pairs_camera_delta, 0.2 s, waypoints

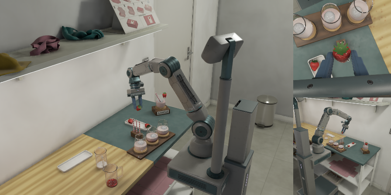R -57 60 1764, 13 99 8, -81 15 -57, 35. Base. Camera 1015, -2 -91 -42

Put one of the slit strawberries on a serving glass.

position x=-1 y=+16 z=-43 rotation rx=-7.9 ry=+4.1 rz=-4.9 grip=-1 | base forward=+0 left=+0 turn_left=+0.0
